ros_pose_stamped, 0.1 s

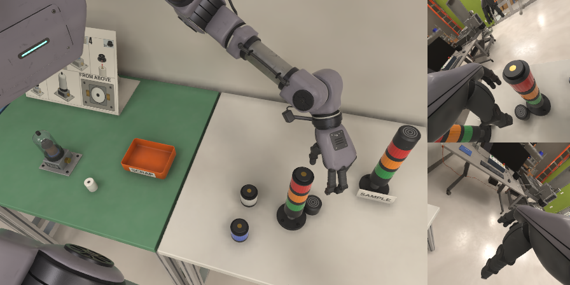R 638 78 238, 0 0 -100, 100 0 0, 96, tips 15 -12 123, 26 105 124, 5 106 125, -16 106 122, -40 102 103. L 357 420 191, -1 -1 -100, -87 50 0, 72, tips 15 -3 125, 24 -90 126, 5 -90 125, -11 -40 66, -27 -38 59. Base. Camera 459 -37 902, -43 42 -80, 76 65 -7
right_pose: {position: {x: 0.6382, y: 0.0783, z: 0.2376}, orientation: {x: 0.707, y: 0.707, z: 0.000, w: 0.000}}
right_gripper: {position: 0.0960}
right_thumb: {thumb_x: 0.0150, thumb_y: -0.0120, thumb_z: 0.1231}
right_index: {index_x: 0.0259, index_y: 0.1054, index_z: 0.1244}
right_middle: {middle_x: 0.0050, middle_y: 0.1062, middle_z: 0.1253}
right_ring: {ring_x: -0.0161, ring_y: 0.1062, ring_z: 0.1217}
right_little: {little_x: -0.0397, little_y: 0.1020, little_z: 0.1032}
left_pose: {position: {x: 0.3571, y: 0.4204, z: 0.1906}, orientation: {x: 0.500, y: -0.866, z: 0.003, w: 0.006}}
left_gripper: {position: 0.0722}
left_thumb: {thumb_x: 0.0149, thumb_y: -0.0030, thumb_z: 0.1245}
left_index: {index_x: 0.0244, index_y: -0.0901, index_z: 0.1258}
left_middle: {middle_x: 0.0050, middle_y: -0.0902, middle_z: 0.1254}
left_ring: {ring_x: -0.0113, ring_y: -0.0400, ring_z: 0.0658}
left_little: {little_x: -0.0271, little_y: -0.0379, little_z: 0.0591}
base: {forward: 0.0000, left: 0.0000, turn_left: 0.000}

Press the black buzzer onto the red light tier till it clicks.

right_pose: {position: {x: 0.6381, y: 0.0781, z: 0.2376}, orientation: {x: 0.707, y: 0.707, z: 0.000, w: 0.000}}
left_pose: {position: {x: 0.3592, y: 0.4245, z: 0.1446}, orientation: {x: 0.500, y: -0.866, z: 0.001, w: 0.004}}
left_gripper: {position: 0.0723}
left_thumb: {thumb_x: 0.0150, thumb_y: -0.0031, thumb_z: 0.1246}
left_index: {index_x: 0.0240, index_y: -0.0901, index_z: 0.1257}
left_middle: {middle_x: 0.0050, middle_y: -0.0904, middle_z: 0.1254}
left_ring: {ring_x: -0.0115, ring_y: -0.0404, ring_z: 0.0657}
left_little: {little_x: -0.0272, little_y: -0.0378, little_z: 0.0592}
